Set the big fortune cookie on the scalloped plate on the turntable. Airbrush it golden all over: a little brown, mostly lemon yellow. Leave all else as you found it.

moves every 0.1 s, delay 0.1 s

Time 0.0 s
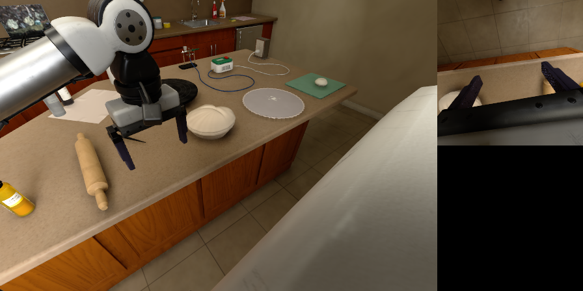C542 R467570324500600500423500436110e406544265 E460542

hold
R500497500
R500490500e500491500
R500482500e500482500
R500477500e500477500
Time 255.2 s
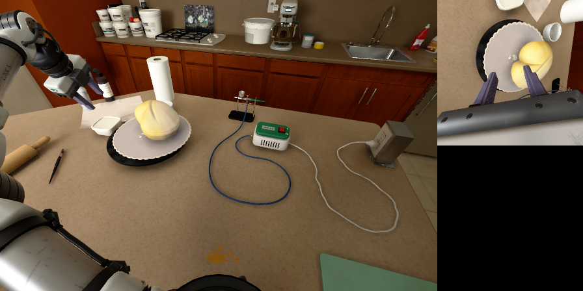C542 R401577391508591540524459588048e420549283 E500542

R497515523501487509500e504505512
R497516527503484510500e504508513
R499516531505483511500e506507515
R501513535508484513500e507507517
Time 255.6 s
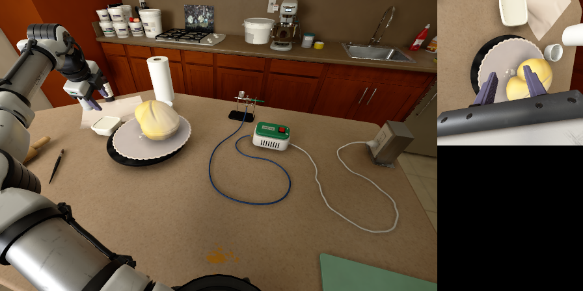C542 R400584401486590542510459591048e423552290 E500542

R506510540512485514500e508507518
R513507544516486514500e509509519
R521504547519489513500e511508520
R532500550522494511500e513507522
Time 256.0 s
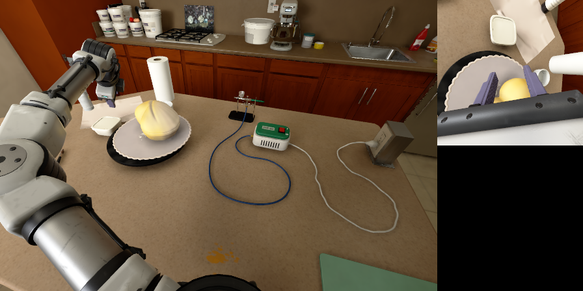C542 R404588419460575552501443582048e427556299 E500542

R543497551524498509500e514508521
R555496551526503506500e514511521
R567497548526507503500e515510520
R578499543525512501500e516509520
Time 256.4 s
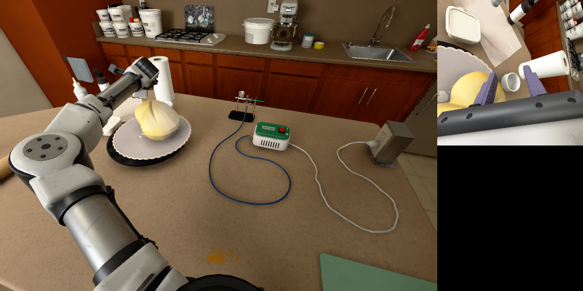C542 R424587440454548575508418557048e434559308 E500542

R588500536523516498500e516508518
R594504528519519496500e517508518
R596508520515521494500e517508517
R595512511512523493500e515509515
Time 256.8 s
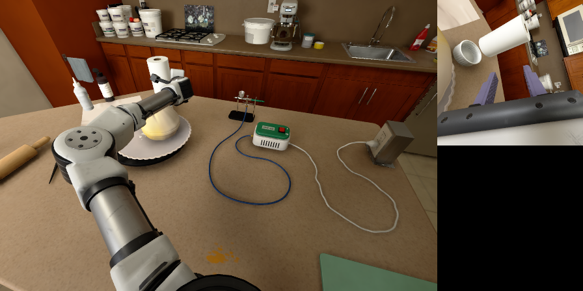C542 R463588454476523594514405527048e441563316 E500542

R591515503509523492500e514508513
R585517496505521492500e514507512
R577518492502520493500e513507511
R566518489501518495500e511506509
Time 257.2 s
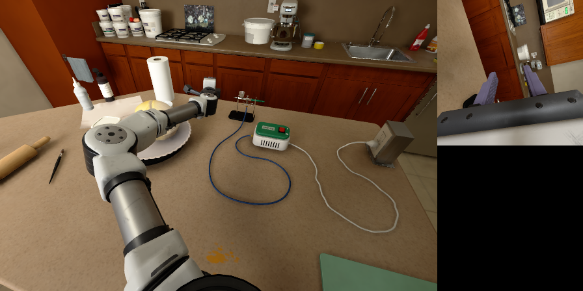C542 R501594454510514599509401513048e448566321 E500542

R554516488500515496500e509505507
R542514488499511496500e507504505
R530510491499508497500e505502503
R518506494499505499500
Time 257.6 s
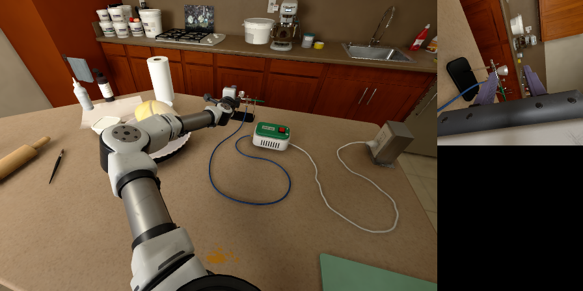C542 R523601448530513594505401513048e451567324 E500542

R507503497499503500500
hold
hold
hold
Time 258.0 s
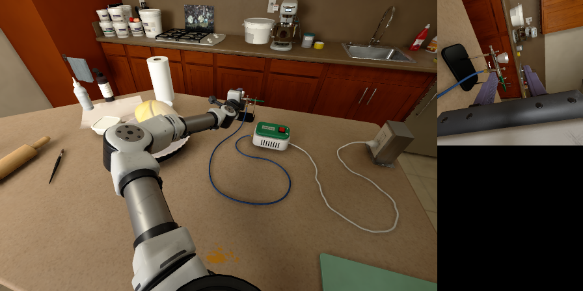C542 R526602447534514593505401513048e451567324 E500542

R502507510504500498500
R505514520508499497500
R507520524509499497500
R506518522509500497500
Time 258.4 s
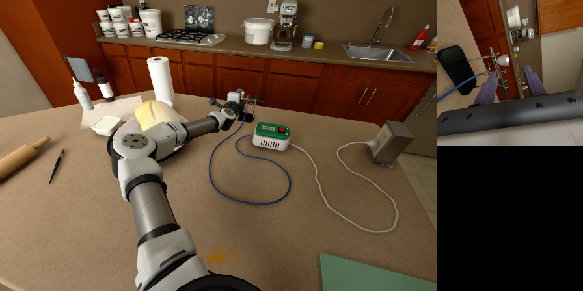C542 R527605451534508594503400508048e453577326 E500542

R503512513506500498500
hold
hold
hold
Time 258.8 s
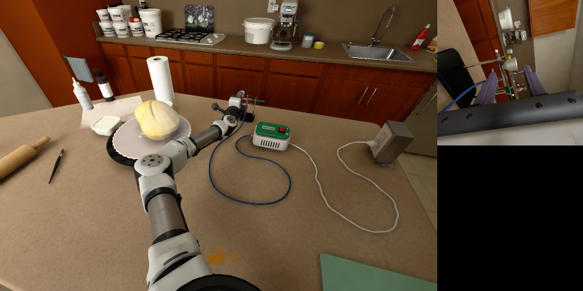C542 R529611457534500594500400500048e458593327 E500542

R503501505500502500500
R506502511500503500500
R507502515
R508500516500501500500
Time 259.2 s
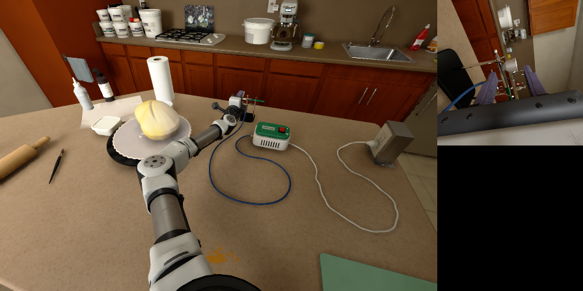C542 R531611460536500593500400500048e463595329 E500542

R507499517e523506508
R506500516501500500500e523506507
R505501509503500506500
R505501502504500512500
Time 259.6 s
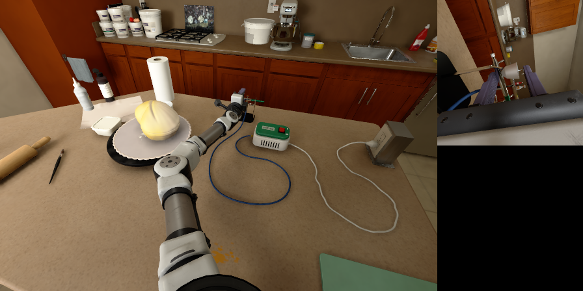C542 R534611466537499593501400499048e471598332 E500542

R505500498505500515500
R505500498506499515500
R506502498506499515500
R506501498505500515495
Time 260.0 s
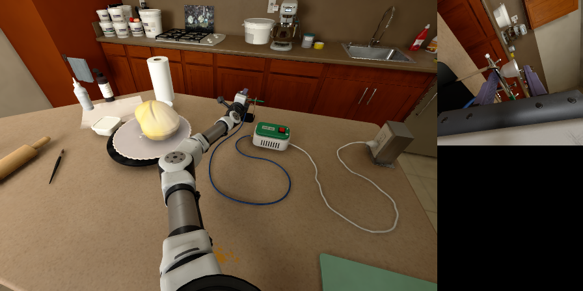C542 R535612466537500593520402492048e472595332 E500542

R503501499503500509500
R500501500501500503500
R499503500
R499502500500500500495
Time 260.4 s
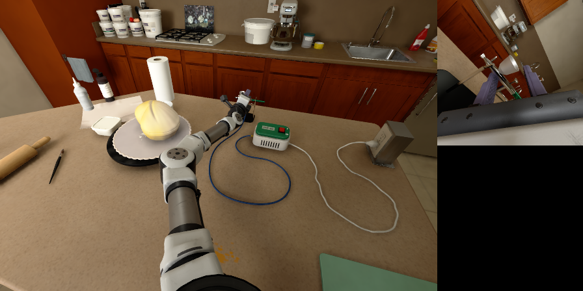C542 R537612466537500593533407487043e472593333 E500542

R499502501
R499501501500500500496
hold
hold
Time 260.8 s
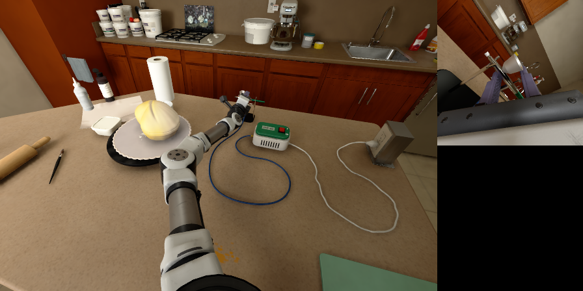C542 R536613466537500593533407487035e472593333 E500542

hold
R500500500498500495495
R499500499497500490500
R499500499497500492495
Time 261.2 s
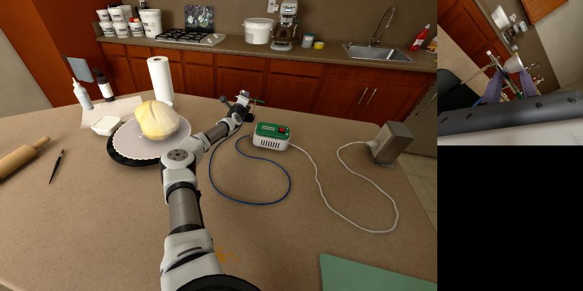C542 R536613466537500593529405489030e472595332 E500542

hold
R500498500500500500495
hold
R500500500500500500495
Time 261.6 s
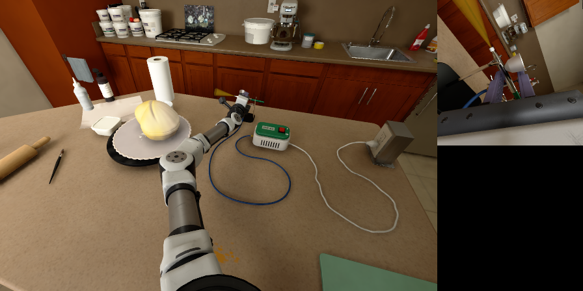C542 R536613466537500593524403491025e472595332 E500542

hold
hold
hold
R497494501
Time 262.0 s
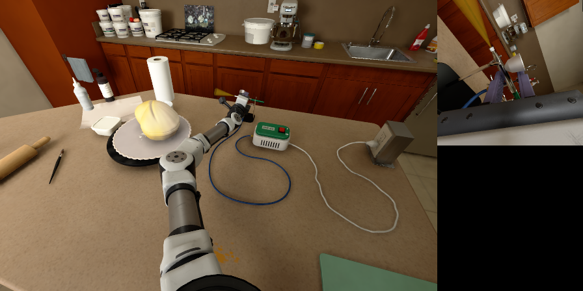C542 R536613466537500593524403491025e472595332 E500542

R495487501500501499500
R494484500
R493483500
R491485502
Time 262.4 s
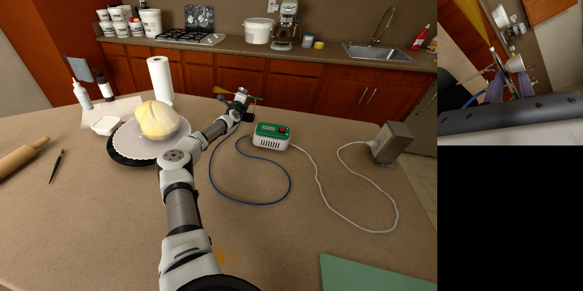C542 R534608466537500593523403491025e469591332 E500542

R487486505
R485486506
R484485503500500499500
R486489491
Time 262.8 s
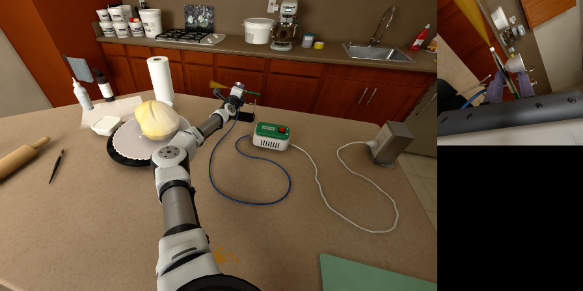C542 R529602468537500593523403491025e467589332 E500542

R488495476e468479488
R486499463
R482501457500500501500
R479503459499499501500
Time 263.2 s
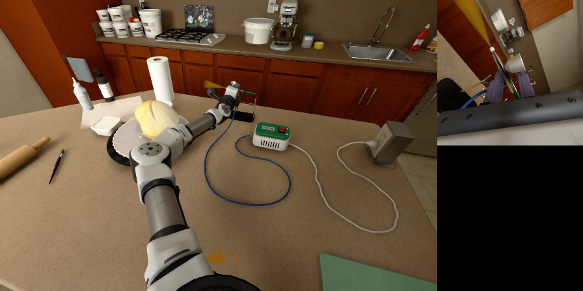C542 R522600457537499593522403491025e451580324 E500542

R476505467499498500500
R469508484497493498500e481486485
R461511501495487497500
R457513512495484497500
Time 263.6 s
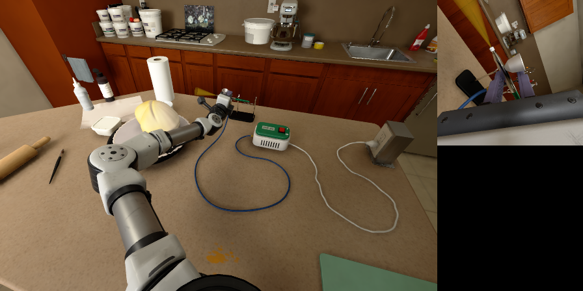C542 R512602446532501595522403494025e442576318 E500542

R456513516495483496500
R458514517494483496500
R462513518494483496500e515492511
R469512520494483496500
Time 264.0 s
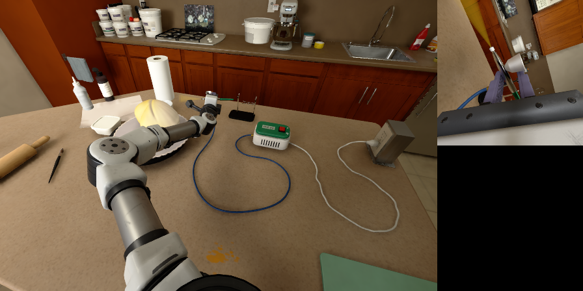C542 R494607452509508599516402506025e444572319 E500542

R476510523494483496500
R481510525494483496500
R483510525494483497500
R485509524494484497500
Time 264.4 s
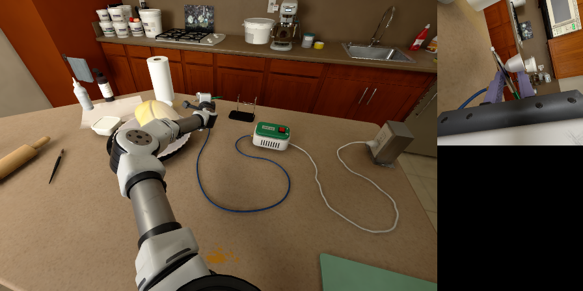C542 R481613464482517597507402519025e459573328 E500542

R487509524495485496500
R489508522497491497500
R492506518
R495503510500499500500
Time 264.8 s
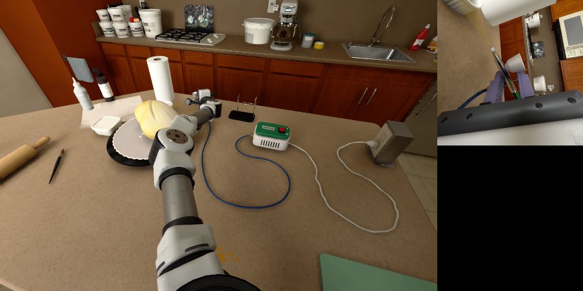C542 R476616473467524591500403525025e474580334 E500542

R499500504
hold
hold
R500500500
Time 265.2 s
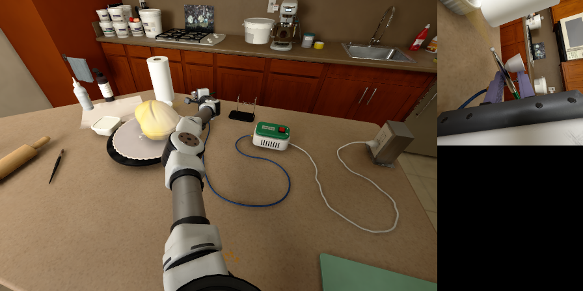C542 R475617475467524591500403525025e477581335 E500542

R498500498500498500500
R493500493500491500500
R490500489500486500500
R492501487500485500500
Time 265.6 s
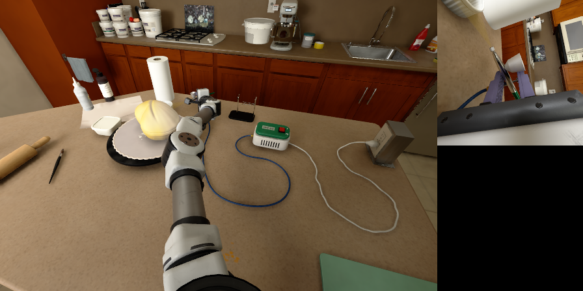C542 R473616473459524588498403525025e478581335 E500542

R497501489499488500500
R504501492
R510500493500500500500e495491500
R512499494500502500500
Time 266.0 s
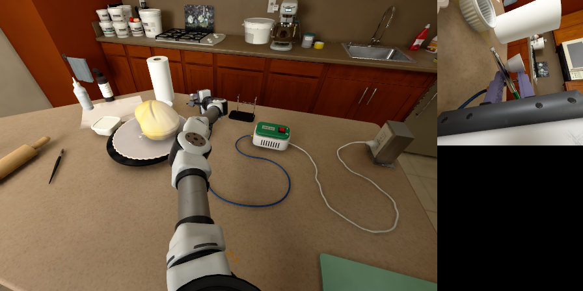C542 R472617470448524582494403525025e480582336 E500542

R513499494500502500500
R513500494500502500500
R513500493500503500500
R515499490500505500500
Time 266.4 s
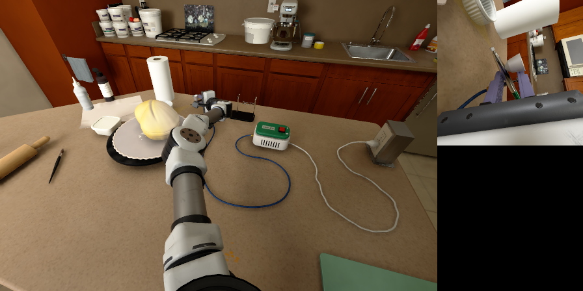C542 R478616466451524584495403525025e476577335 E500542

R518499485500506500500
R520500481500507500500
R521500479500508500500
R520500479500509500500e480486492
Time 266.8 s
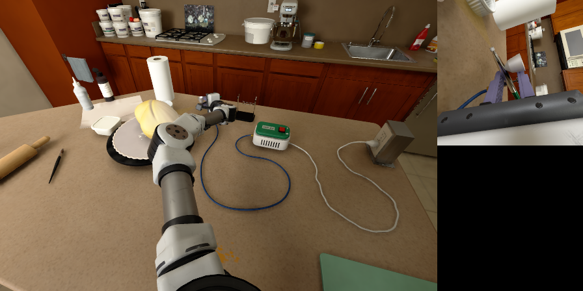C542 R486617459459524588497403525025e467572332 E500542

R518499478500509500500e481484491
R516500476500508500500
R515500475500508500500
R514500475500508501500
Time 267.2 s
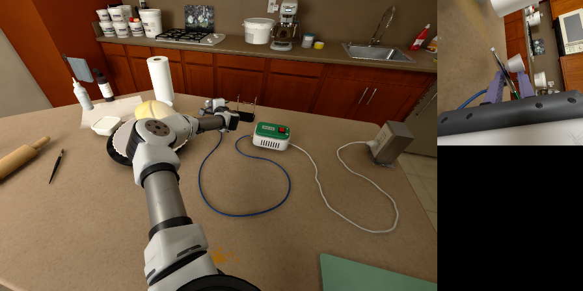C542 R494617449470524592500403525025e458566328 E500542

R513500475500508500500
R511500475500508500505e482491488
R509500475500508500500e484488488
R508500475500508500500
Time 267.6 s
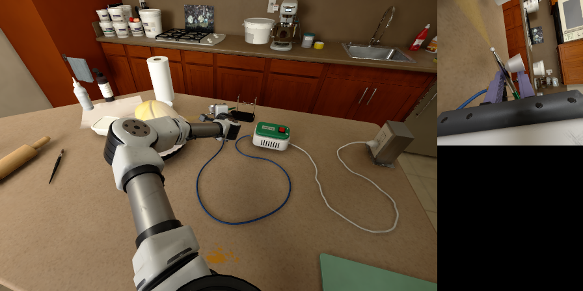C542 R499617440480524595503403525025e452564324 E500542

R508500474500508500500
R507500474500508500500
R505500474500508500500
R504500474500508500500e483492484
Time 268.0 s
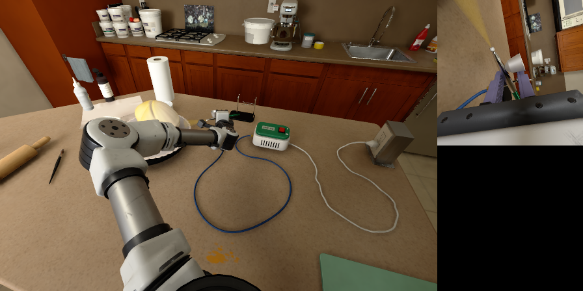C542 R502617427493524597506403524025e443560316 E500542

R503500473500508500500e483492483
R502500473500507501500e483495483
R501500473500507501500e483495482
R499501474500508500500e482495480
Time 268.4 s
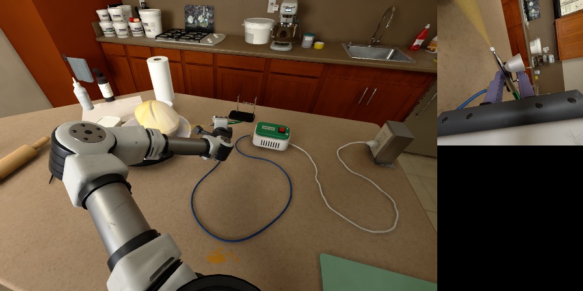C542 R503617415504524597510403524025e436557309 E500542

R496501474500508500500e483494479
R495500475500507500500
R495500475500507500500
R494500476500507500500
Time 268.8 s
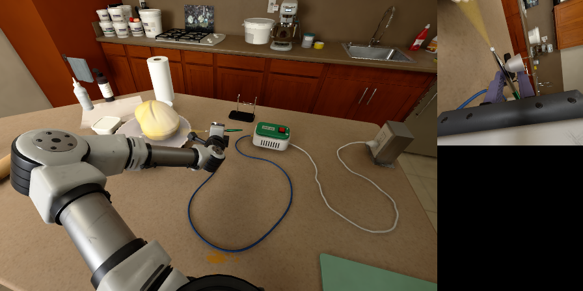C542 R501617404514524596512403522025e428555300 E500542

R493500477500507500500
R491500478500507500500
R489500479500507500500e484500472
R488500479500507500500e485501471
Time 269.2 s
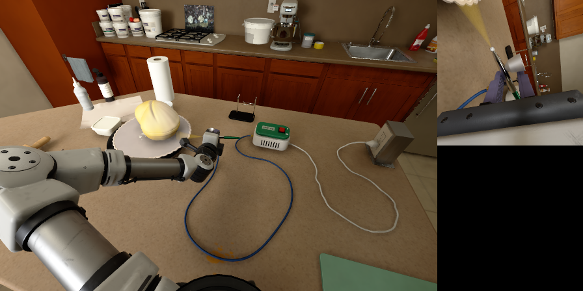C542 R498617395523524594514403521025e423556292 E500542

R487500479500507500500e485503469
R486500479500507499500e484507465
R483500480500508499500e484511462
R480500480500509500500e483516456
